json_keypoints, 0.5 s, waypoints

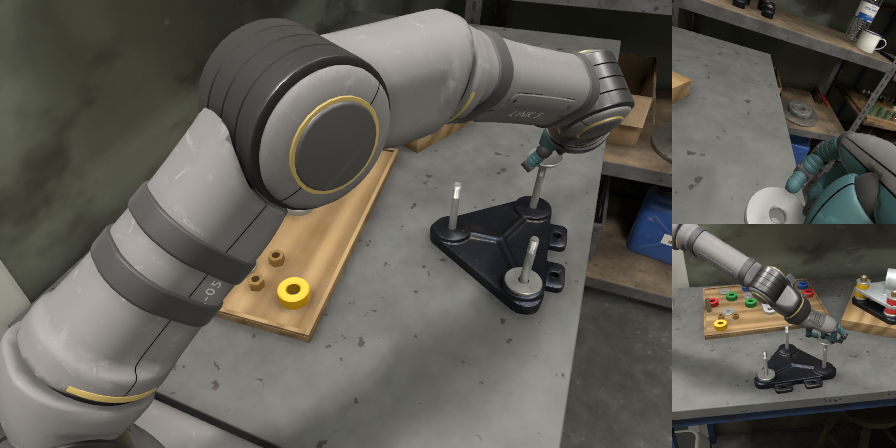R 630 -238 104, 21 35 -91, 87 -50 0, 24, tips 13 14 91, 14 64 92, 5 38 54. Base. Camera 12 -246 516, 66 34 -67, 41 -91 -6
{"arm": {"points": [605.3, -280.6, 213.2, 611.2, -227.2, 103.7, 649.2, -249.1, 103.9], "thumb": [13.2, 14.1, 90.9], "index": [13.8, 63.5, 92.0], "middle": [5.3, 37.6, 54.0]}, "base": [0.0, 0.0, 0.000]}

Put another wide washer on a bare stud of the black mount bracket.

{"arm": {"points": [605.3, -280.6, 206.1, 617.7, -230.9, 96.6, 642.9, -245.4, 96.7], "thumb": [13.2, 17.1, 89.9], "index": [14.4, 59.5, 90.7], "middle": [5.3, 37.8, 53.7]}, "base": [-0.1, -0.1, 0.000]}
